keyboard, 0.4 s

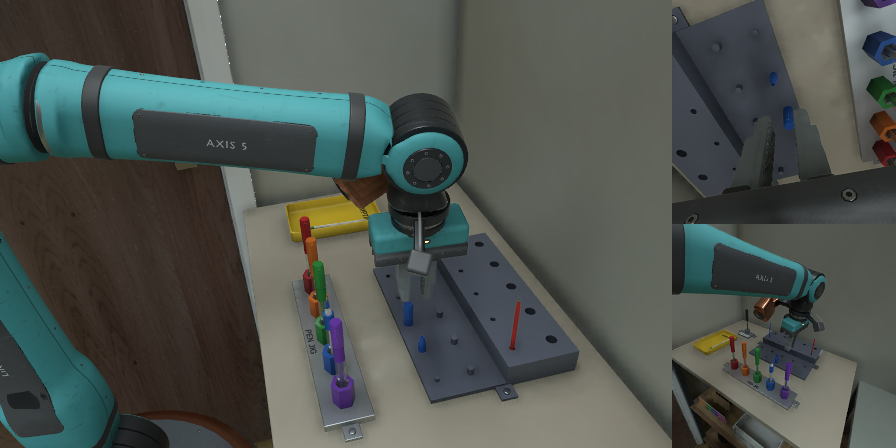R 66 470 537, -1 99 13, -99 0 -12, 18. Camera 597, -4 56 83, 100 8 0

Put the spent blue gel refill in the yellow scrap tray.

> a20 r28 s6 i13 e9
